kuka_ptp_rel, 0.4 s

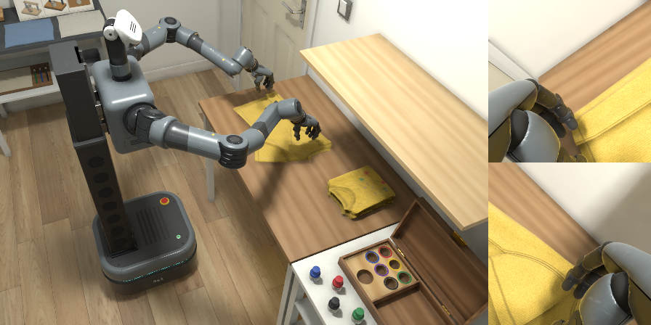R joints 71 65 -77 95 62 -50 48, 697 -219 78, -1 -1 -100, 99 15 -1, 37, tips 17 21 124, 26 74 125, 6 74 125, -15 75 121. L joints 74 55 -80 99 48 -66 80, 679 129 78, 1 -1 -100, -99 -14 -1, 31, tips 17 -24 123, 26 -71 124, 6 -72 124, -15 -72 121. Torso joints 509. Base. Camera -90 -1329 1300, 29 63 -72, 92 -40 3

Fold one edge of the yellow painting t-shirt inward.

R: PTP_REL {A1 -4.69, A2 10.21, A3 -0.27, A4 18.74, A5 -8.89, A6 -1.14, A7 11.57}
R: GRIP(39.4)
L: PTP_REL {A1 -2.97, A2 4.88, A3 -0.32, A4 12.92, A5 -4.68, A6 -4.05, A7 7.34}
L: GRIP(34.6)
L: SET_thumb({thumb_x -0.5, thumb_y 10.5, thumb_z 2.0})
L: SET_index({index_x 0.4, index_y -5.9, index_z 1.1})
L: SET_middle({middle_x 0.0, middle_y -2.4, middle_z 1.0})
SET_torso({t1 2.7})
